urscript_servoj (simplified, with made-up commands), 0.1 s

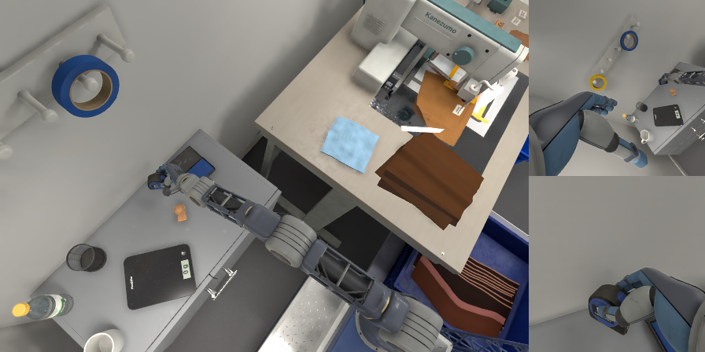R joints -4 77 0 46 5 -1 57, 1027 -49 898, 50 57 -66, 75 -66 0, 25, tips 16 20 104, 16 58 106, 3 57 104, -11 56 102. L joints 9 8 -10 34 13 102 -12, 567 197 1539, 0 0 -100, -100 0 0, 81, tips 13 10 103, 18 -89 104, 3 -89 105, -11 -90 102. Torso joints 572. Camera 605 51 1895, 14 -32 -94, -78 -61 9
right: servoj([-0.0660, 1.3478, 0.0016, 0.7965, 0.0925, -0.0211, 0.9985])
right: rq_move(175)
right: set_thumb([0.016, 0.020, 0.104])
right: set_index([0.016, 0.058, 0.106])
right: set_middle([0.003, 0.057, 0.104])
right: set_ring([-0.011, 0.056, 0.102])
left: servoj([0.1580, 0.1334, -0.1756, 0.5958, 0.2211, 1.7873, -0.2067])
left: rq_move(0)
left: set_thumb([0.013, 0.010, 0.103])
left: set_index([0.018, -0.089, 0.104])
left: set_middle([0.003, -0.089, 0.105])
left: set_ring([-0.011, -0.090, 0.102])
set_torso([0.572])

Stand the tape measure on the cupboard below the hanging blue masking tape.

right: servoj([-0.0774, 1.4136, -0.0282, 0.7323, 0.1126, -0.0266, 1.0095])
right: rq_move(221)
right: set_thumb([0.017, 0.055, 0.089])
right: set_index([0.017, 0.034, 0.097])
right: set_middle([0.004, 0.049, 0.102])
right: set_ring([-0.010, 0.052, 0.100])
left: servoj([0.1576, 0.1320, -0.1754, 0.5989, 0.2208, 1.7859, -0.2068])
